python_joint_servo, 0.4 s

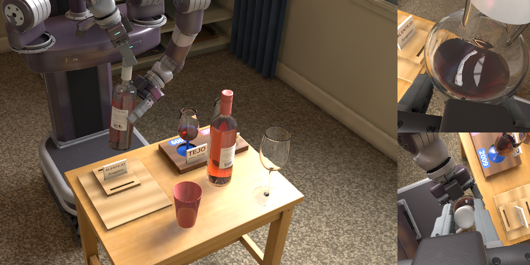R joints -39 -8 22 135 44 16 -81, 259 28 772, 13 35 -93, 98 -20 6, 30. L joints 0 44 51 114 -67 -69 -30, 262 -2 594, 15 -86 -49, -98 -18 1, 75. Torso joints 468. Base. Camera 1357 -473 1416, -66 46 -60, 54 84 5
right.servo_j([-0.684, -0.136, 0.381, 2.358, 0.764, 0.279, -1.412])
right.gripper.move(0.030)
left.servo_j([0.004, 0.760, 0.894, 1.982, -1.170, -1.203, -0.520])
left.gripper.move(0.075)
torso.move(0.468)
base.move(0.000, 0.000, 0.000)

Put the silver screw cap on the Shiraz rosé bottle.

right.servo_j([-0.703, -0.116, 0.360, 2.364, 0.727, 0.268, -1.383])
right.gripper.move(0.054)
left.servo_j([0.013, 0.749, 0.893, 1.995, -1.179, -1.205, -0.522])
left.gripper.move(0.066)
